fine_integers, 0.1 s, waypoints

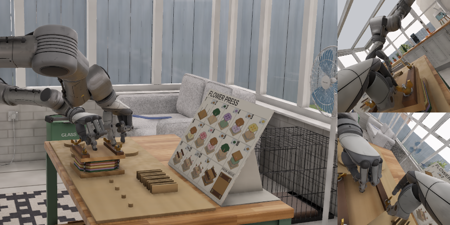R 698 -39 120, 8 -4 -100, 78 62 3, 18, tips 15 27 134, 16 75 135, 7 47 80, -11 44 71. L 639 24 84, 22 -54 -81, -29 76 -59, 0, tips 23 -48 87, 20 -49 133, 6 -47 81, -10 -43 72. Base. Camera 274 -1629 526, 34 92 -19, 94 -34 3
69779,-3931,11995,13261,27488,-86,1809,1461,2658,13420,1611,7489,13523,718,4685,7957,-1088,4371,7142,63892,2375,8450,-5299,28280,-9111,0,2253,-4775,8654,1967,-4897,13349,620,-4719,8073,-1047,-4343,7188,0,0,0

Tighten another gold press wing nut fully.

69878,-3829,11990,5905,28987,-191,1842,1405,2667,13411,1608,7357,13518,712,4698,7981,-1090,4370,7151,63781,2365,7281,-5371,28336,-9088,0,2236,-4787,8647,2100,-3868,12848,618,-4737,8135,-1120,-4369,7216,-4,-14,-1
